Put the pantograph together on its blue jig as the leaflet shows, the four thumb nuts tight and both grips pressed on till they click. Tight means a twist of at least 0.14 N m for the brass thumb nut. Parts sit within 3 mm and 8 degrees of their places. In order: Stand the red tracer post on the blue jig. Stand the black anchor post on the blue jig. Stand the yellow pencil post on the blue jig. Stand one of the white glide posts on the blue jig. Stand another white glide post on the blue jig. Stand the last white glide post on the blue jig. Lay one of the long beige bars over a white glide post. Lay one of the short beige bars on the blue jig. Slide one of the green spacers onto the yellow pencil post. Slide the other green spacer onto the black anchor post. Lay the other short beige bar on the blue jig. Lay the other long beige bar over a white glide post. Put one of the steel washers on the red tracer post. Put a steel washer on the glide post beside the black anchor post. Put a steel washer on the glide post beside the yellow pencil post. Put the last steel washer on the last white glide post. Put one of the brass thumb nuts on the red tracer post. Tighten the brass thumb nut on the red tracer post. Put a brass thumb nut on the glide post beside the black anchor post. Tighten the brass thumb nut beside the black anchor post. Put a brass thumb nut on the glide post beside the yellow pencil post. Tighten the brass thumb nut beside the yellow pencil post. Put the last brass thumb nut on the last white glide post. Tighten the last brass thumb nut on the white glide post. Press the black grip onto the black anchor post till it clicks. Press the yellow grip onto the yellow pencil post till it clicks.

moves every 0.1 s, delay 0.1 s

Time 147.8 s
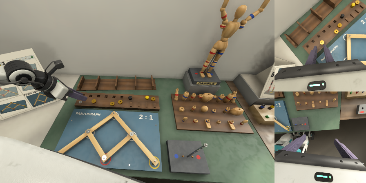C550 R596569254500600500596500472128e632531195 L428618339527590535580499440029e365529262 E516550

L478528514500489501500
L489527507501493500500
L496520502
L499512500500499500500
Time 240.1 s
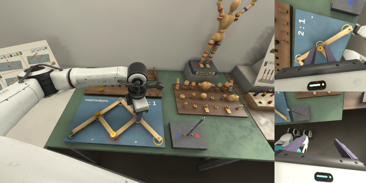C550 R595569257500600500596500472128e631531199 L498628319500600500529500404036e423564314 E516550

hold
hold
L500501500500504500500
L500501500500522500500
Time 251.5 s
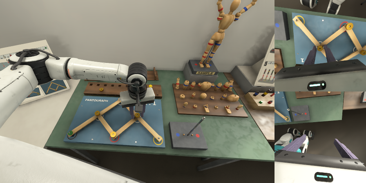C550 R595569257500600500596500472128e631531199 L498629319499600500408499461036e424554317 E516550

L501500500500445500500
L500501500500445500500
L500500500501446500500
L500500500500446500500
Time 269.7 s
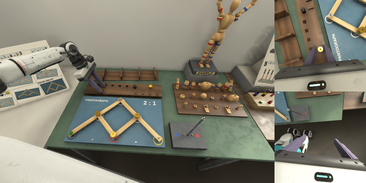C550 R595569257500600500596500472128e631531199 L445633367537593493482500402035e393555303 E516550

hold
L501500500
L500500500500500500465
L500500500
hold
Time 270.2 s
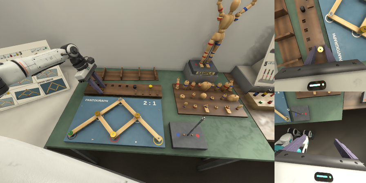C550 R595569257500600500596500472128e631531199 L445634367537593493482500402035e394555303 E516550

hold
hold
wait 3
L500491500
L501480500
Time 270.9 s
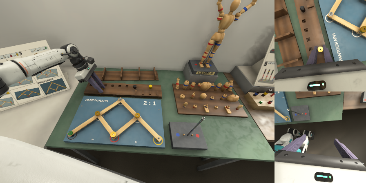C550 R595569257500600500596500472128e631531199 L445634367537593493482500402023e393555303 E516550

L503470499
L507465495
L519469487
L530477479
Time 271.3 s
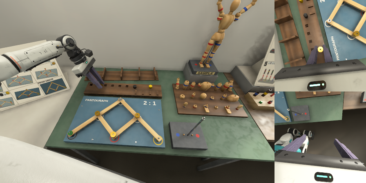C550 R595569257500600500596500472128e631531199 L447622366536593494483500402023e391551302 E516550

L537486475e497493499
L539493474
L540499472
L539504473
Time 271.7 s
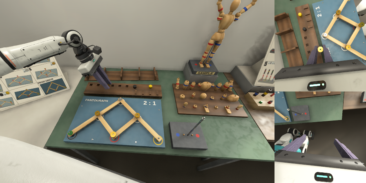C550 R595569257500600500596500472128e631531199 L462615356536593494483500402023e390548302 E516550

L532510478
L524514484
L513515491
L504514497
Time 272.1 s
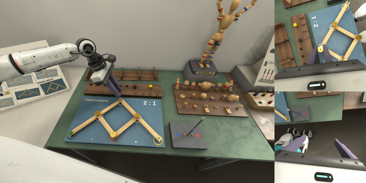C550 R595569257500600500596500472128e631531199 L477620345536593493482500402023e393552304 E516550

L500509500
hold
hold
hold
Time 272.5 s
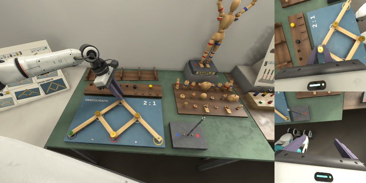C550 R595569257500600500596500472128e631531199 L477623345537593493482500402023e393553304 E516550

L500500500
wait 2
L500502500
L499504500
L499506500
L500507500
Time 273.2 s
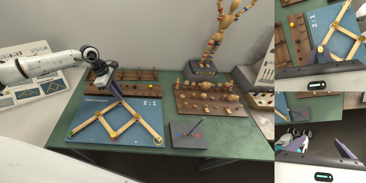C550 R595569257500600500596500472128e631531199 L477624345537593493482500402023e393553304 E516550

L500506500
L500505500
hold
hold
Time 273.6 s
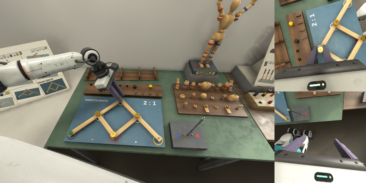C550 R595569257500600500596500472128e631531199 L477627345537593493482500402024e393554304 E516550

hold
L500501500500500500514
L500501500500500500513
hold
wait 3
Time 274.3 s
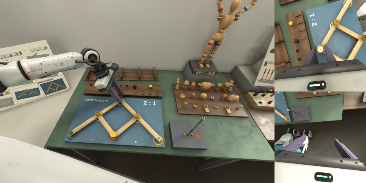C550 R595569257500600500596500472128e631531199 L477627345537593493482500402036e394554304 E516550

L500500500501500504500
L498501500502501510500
L498502500502501515500
L497503501503500517500
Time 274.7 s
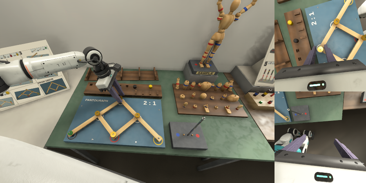C550 R596568257500600500596500472128e633530198 L478626345530595494482500402037e397552305 E516550

L496503501503499517500
L496502501503500516500
L498501501502491513500
L499501500501476506500
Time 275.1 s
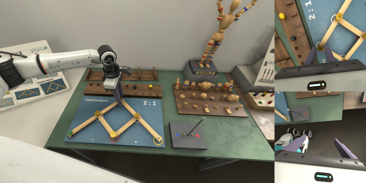C550 R595569257500600500596500472128e631531199 L475628345505600499482500402037e405552311 E516550

L500500500500466501500
L499500500500462500500
L500500500500462500500
L500500499500462500500
